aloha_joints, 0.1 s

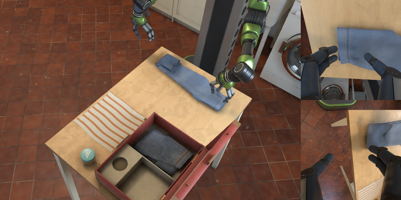R joints 3 5 98 -16 -103 -94, 494 -217 108, 2 41 -91, 5 91 41, 79, tips 0 -49 145, 12 48 147, -12 48 146. L joints 19 24 64 38 -102 71, 574 320 65, 0 -1 -100, -6 -100 1, 59, tips 0 39 145, 12 -37 146, -12 -38 146. Torso joints 728. Base. Camera 1653 581 1323, -52 -33 -79, -58 81 5
[0.333, 0.411, 1.117, 0.660, -1.789, 1.232, 0.47, 0.000, 0.039, 0.145, 0.012, -0.037, 0.146, -0.012, -0.038, 0.146, 0.058, 0.084, 1.719, -0.278, -1.794, -1.633, 0.63, 0.000, -0.049, 0.145, 0.012, 0.048, 0.147, -0.012, 0.048, 0.146, 0.728, 0.000, 0.000, 0.000]

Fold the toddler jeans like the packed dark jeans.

[0.336, 0.414, 1.107, 0.659, -1.784, 1.226, 0.48, 0.000, 0.039, 0.145, 0.012, -0.038, 0.146, -0.012, -0.038, 0.146, 0.058, 0.085, 1.719, -0.281, -1.794, -1.633, 0.63, 0.000, -0.049, 0.145, 0.012, 0.048, 0.147, -0.012, 0.048, 0.146, 0.728, 0.000, 0.000, 0.000]
